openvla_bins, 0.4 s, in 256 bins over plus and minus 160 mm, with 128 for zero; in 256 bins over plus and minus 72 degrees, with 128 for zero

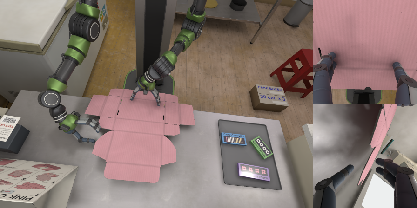R -275 136 802, 87 44 19, 48 -81 -34, 50, tips 0 -35 146, 12 33 147, -12 33 147. L -60 -20 980, -9 73 68, -99 -15 2, 126, tips 0 76 145, 12 -74 146, -12 -74 146. Base. Camera 1624, 8 -51 -85

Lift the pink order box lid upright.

175 140 124 128 128 128 102 128 128 128 128 128 128 128 128 128 128 128 128 128 128 128 255 128 128 128 128 128 128 128 128 128 128 128 128
